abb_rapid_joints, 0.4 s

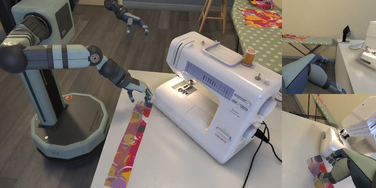R joints 129 65 47 106 41 3 -68, 538 -320 795, 7 1 -100, 96 28 6, 40, tips 13 13 105, 18 66 105, 4 66 105, -10 66 103. L joints 142 28 47 138 38 35 52, 471 47 884, 31 -69 -65, -90 -43 3, 81, tips 13 10 103, 18 -89 104, 3 -89 105, -11 -90 102. Torso joints 550. Camera 641 -975 1424, -11 73 -67, 99 15 0
T_ROB_R: MoveAbsJ [129.2,65.5,46.6,106.0,41.3,3.2,-67.5], vmax, fine, tool0;
T_ROB_R: g_MoveTo 40.2;
T_ROB_R: Set_thumb [12.8,12.9,104.6];
T_ROB_R: Set_index [17.7,65.5,105.2];
T_ROB_R: Set_middle [3.6,65.7,105.0];
T_ROB_R: Set_ring [-10.5,65.8,102.6];
T_ROB_L: MoveAbsJ [142.3,27.8,47.4,137.7,38.2,35.3,52.2], vmax, fine, tool0;
T_ROB_L: g_MoveTo 80.6;
T_ROB_L: Set_thumb [12.6,10.3,103.3];
T_ROB_L: Set_index [17.8,-89.0,104.3];
T_ROB_L: Set_middle [3.3,-89.5,105.3];
T_ROB_L: Set_ring [-10.6,-90.1,102.1];
Set_torso [549.8];

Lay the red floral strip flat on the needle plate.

T_ROB_R: MoveAbsJ [129.0,60.3,47.2,110.4,47.7,16.4,-44.7], vmax, fine, tool0;
T_ROB_R: g_MoveTo 39.8;
T_ROB_R: Set_thumb [13.0,12.8,104.9];
T_ROB_R: Set_index [17.7,65.3,105.2];
T_ROB_R: Set_middle [3.6,65.9,105.0];
T_ROB_R: Set_ring [-10.5,65.7,102.5];
